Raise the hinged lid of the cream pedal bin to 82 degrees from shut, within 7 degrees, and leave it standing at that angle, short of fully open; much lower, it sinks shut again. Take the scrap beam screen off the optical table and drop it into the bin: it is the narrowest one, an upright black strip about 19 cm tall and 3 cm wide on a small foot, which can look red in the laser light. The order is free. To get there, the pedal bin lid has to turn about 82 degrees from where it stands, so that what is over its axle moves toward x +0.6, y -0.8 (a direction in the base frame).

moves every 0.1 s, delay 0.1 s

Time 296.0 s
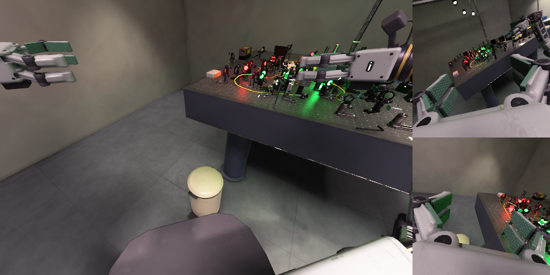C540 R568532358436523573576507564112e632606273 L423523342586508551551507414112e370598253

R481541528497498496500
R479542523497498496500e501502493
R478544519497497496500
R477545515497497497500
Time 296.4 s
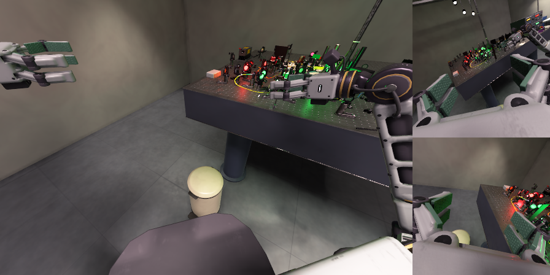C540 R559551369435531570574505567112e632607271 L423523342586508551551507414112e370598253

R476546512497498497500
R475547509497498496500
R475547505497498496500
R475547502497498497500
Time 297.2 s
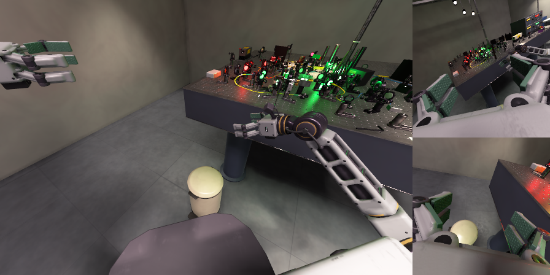C540 R537593373434542562570504571112e629614265 L423523342586508551551507414112e370598253

R475546492497498497500
R476547491498498497500
R476546490498498497500
R476546489498498497500
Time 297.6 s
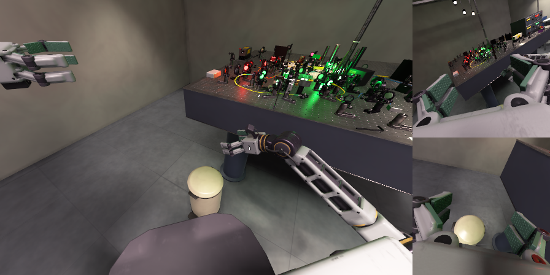C540 R526615370435548559568503573112e625618262 L423523342586508551551507414112e370598253

R476546488498498497500
R476546487498498497500
R476545486497498497500
R477546486497498497500
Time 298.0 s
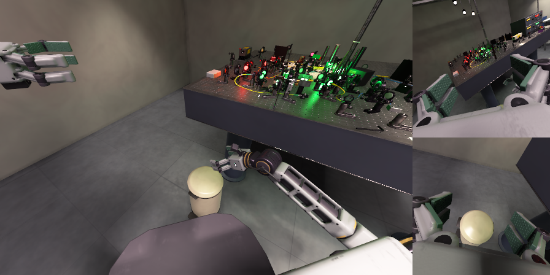C540 R515636365435553555566503575112e619624259 L423523342586508551551507414112e370598253

R477545486498498497500
R477545486498498497500
R478545485498498497500
R478546485498498496500
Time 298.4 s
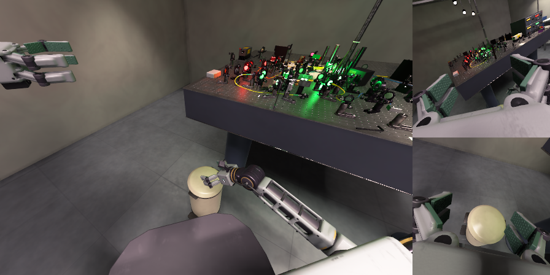C540 R505656359436557551564502577112e611631256 L423523342586508551551507414112e370598253

R477546485498499497500
R477546484498499497500
R478545484498498497500
R478545484498498497500
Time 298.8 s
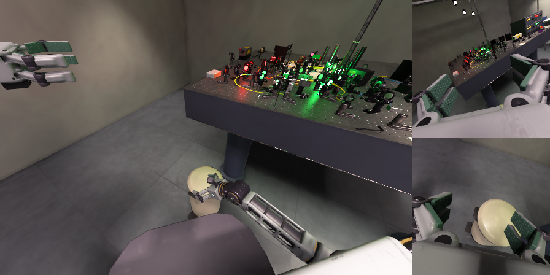C540 R495677352438562548562501579112e602637253 L423523342586508551551507414112e370598253

R478544485498498497500
R479543485498498497500
R482536487499499497500
R487527490499499498500
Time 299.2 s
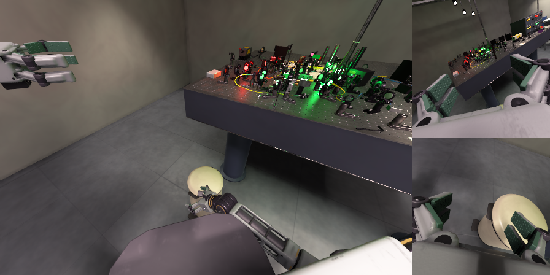C540 R485696346440566545560500580112e592641251 L423523342586508551551507414112e370598253

R493514493
R498504497
hold
hold
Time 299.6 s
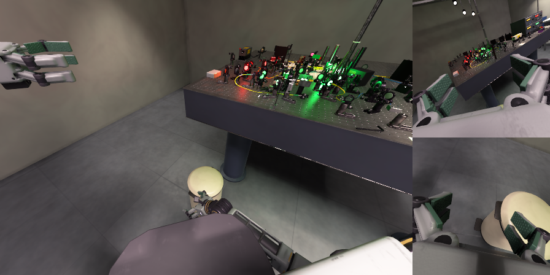C540 R483700344440567544559500581112e590641251 L423523342586508551551507414112e370598253

hold
R501499500
R501498500
R502497500
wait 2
R500501500
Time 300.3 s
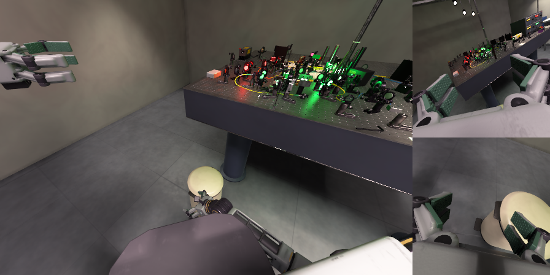C540 R484700345440567544559500581112e590641251 L423523342586508551551507414112e370598253

R501510500
R501521500 L501498499
R501530500
R501534500
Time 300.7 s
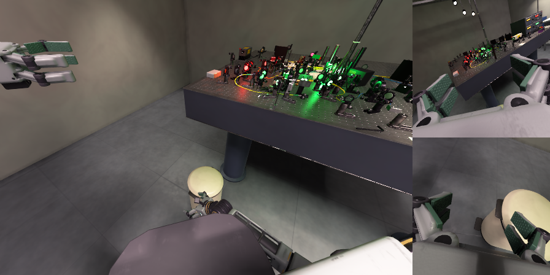C540 R484707345440567544559500581112e588642252 L423523342586508551551507414112e370598253

R502536500500501499500
R501536501
R498532502
R496526504
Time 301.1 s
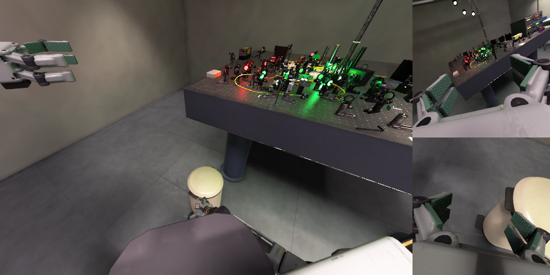C540 R484723345441567545560500580112e583643256 L423523342586508551551507414112e370598253

R492520507
R490517509
R489513508
R491508507
